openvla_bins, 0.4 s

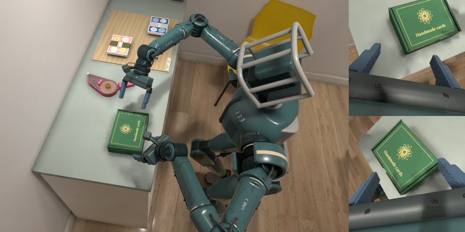R -178 -64 1173, -32 91 25, -84 -40 38, 110. L -112 124 1063, -57 4 82, 64 -61 47, 93. Camera 1103, 9 -55 -83

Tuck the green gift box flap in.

129 125 128 129 128 128 255 123 137 119 125 137 138 255
